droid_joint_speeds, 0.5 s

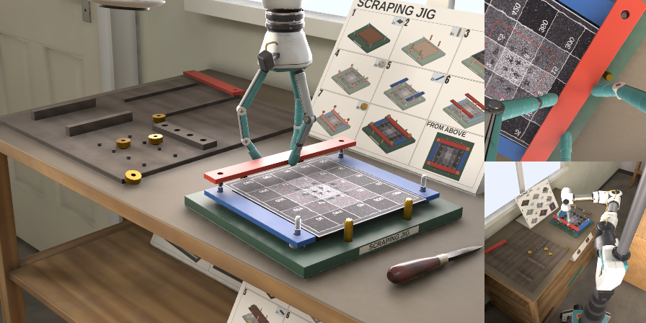R joints 89 113 -96 113 85 -84 -53, 251 -683 70, -4 -3 -100, 60 80 -5, 56, tips 0 -17 201, 37 23 199, -37 22 199. Torso joints 374. Base. Camera -891 -947 508, 90 26 -36, 28 -96 0

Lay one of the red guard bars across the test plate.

[-0.02, -0.01, -0.05, 0.00, -0.02, 0.07, 0.01, 0.76, 0.000, 0.000, 0.000, 0.000, 0.000, 0.000, 0.000, 0.000, 0.000, 0.000, 0.000, 0.000, 0.000]
